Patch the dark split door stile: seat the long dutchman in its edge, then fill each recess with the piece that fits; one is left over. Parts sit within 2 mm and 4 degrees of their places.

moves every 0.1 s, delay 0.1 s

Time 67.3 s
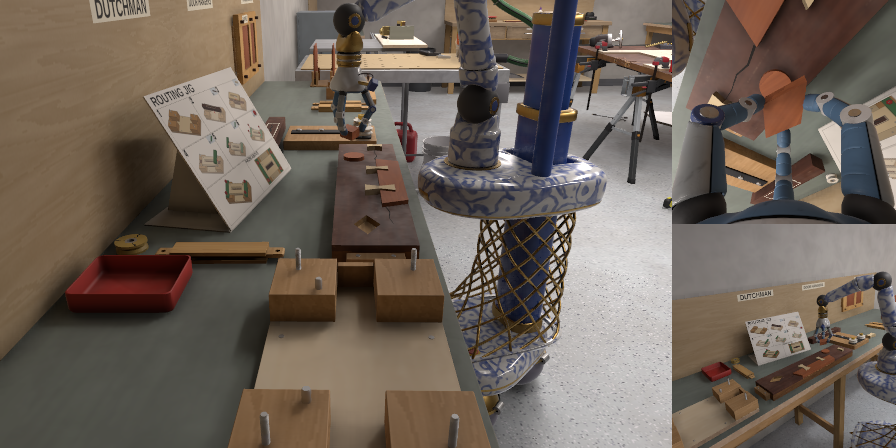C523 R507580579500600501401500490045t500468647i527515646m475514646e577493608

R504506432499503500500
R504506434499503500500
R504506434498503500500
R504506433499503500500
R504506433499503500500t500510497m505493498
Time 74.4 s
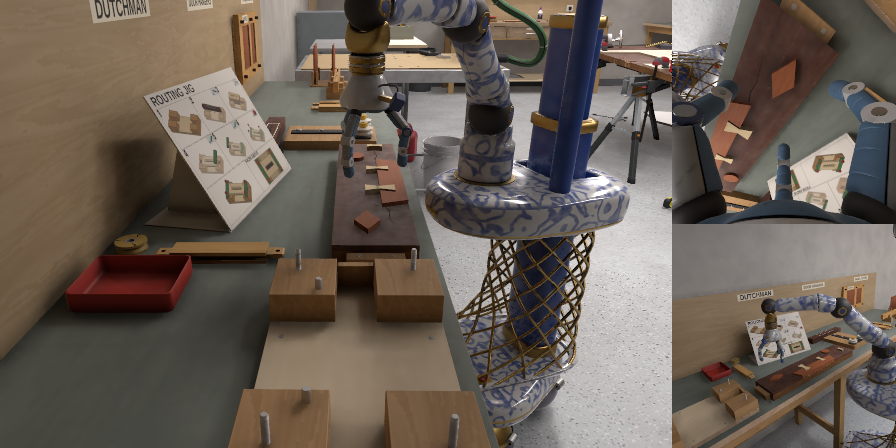C523 R511567481500600501400500502113t500435647i556532647m444532647e564514542

R500489500t500489500
Rt500494500
Rt500497500
hold
R500500500499500500500
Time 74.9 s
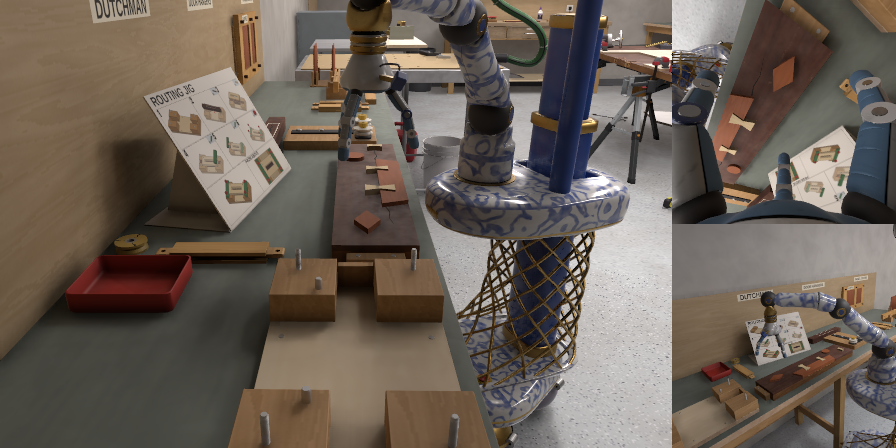C523 R511561481500600501400500502142t500418647i571541646m429541646e563515541

Rt500501500
Rt500501500
hold
hold
hold
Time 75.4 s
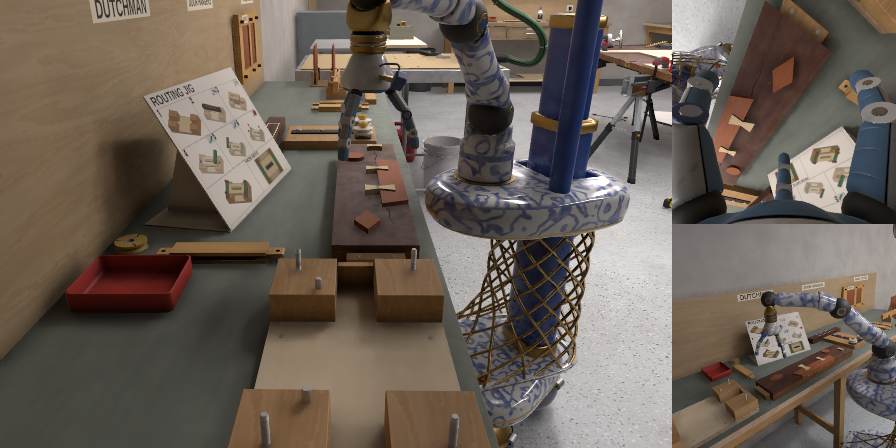C523 R511561481500600500400500502142t500418647i571541646m429541646e564515542

hold
hold
hold
hold
hold
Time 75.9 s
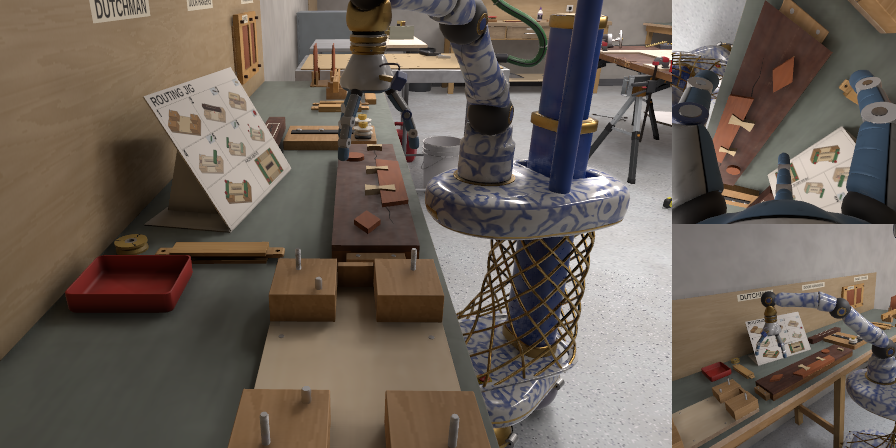C523 R511561481500600500400500502142t500418647i571541646m429541646e564515542

done
